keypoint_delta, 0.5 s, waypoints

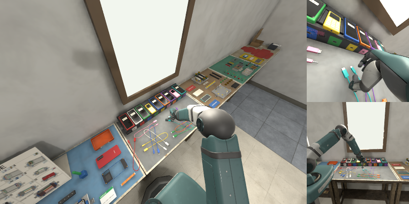R 157 776 475, 0 100 0, -5 0 100, 17, tips 17 24 106, 17 69 108, 7 44 74. Base. Head 52 50. Camera 825, 0 77 64, 100 0 0

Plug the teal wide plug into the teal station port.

R486554502501499504500499495t500500500i500499500m500500500 B500500500
